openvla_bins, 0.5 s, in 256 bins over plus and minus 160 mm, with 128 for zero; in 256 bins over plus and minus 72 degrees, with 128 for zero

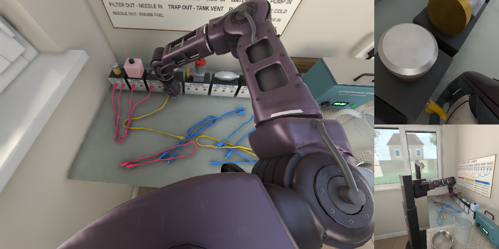R -89 -152 637, -51 21 83, 84 32 43, 1, tips 15 30 90, 15 49 91, 5 37 53, -9 37 47, -19 35 43. Base. Head -19 62. Camera 521, 0 -47 -88

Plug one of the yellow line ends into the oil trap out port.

128 120 131 126 130 131 0 128 128 128 128 128 128 128 128 128 128 128 128 128 128 128 128 128 128 128 128
